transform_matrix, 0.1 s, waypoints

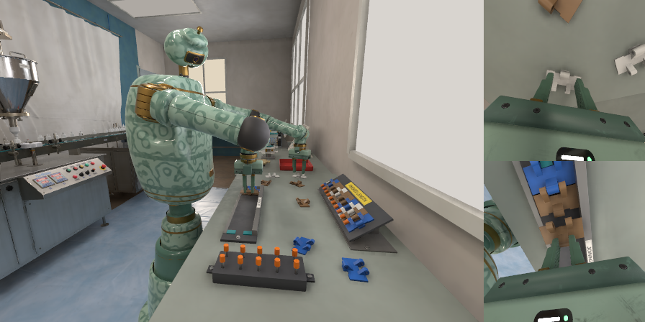R 310 -16 52, 0 1 -100, 100 -1 0, 19. L 551 350 40, 0 0 -100, -87 49 0, 42. Base. Camera 405 -893 365, -13 97 -21, 99 13 -2
right matrix: 0.010 1.000 -0.001 0.310 1.000 -0.010 0.013 -0.016 0.013 -0.001 -1.000 0.052; gripper: 0.019
left matrix: -0.488 -0.873 -0.002 0.551 -0.873 0.488 -0.003 0.350 0.004 0.000 -1.000 0.040; gripper: 0.042
base: 0.000 0.000 0.000

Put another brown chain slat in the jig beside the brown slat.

right matrix: 0.010 1.000 -0.002 0.310 1.000 -0.010 0.013 -0.016 0.013 -0.002 -1.000 0.038; gripper: 0.012
left matrix: -0.489 -0.873 -0.002 0.551 -0.873 0.489 -0.003 0.350 0.004 0.000 -1.000 0.038
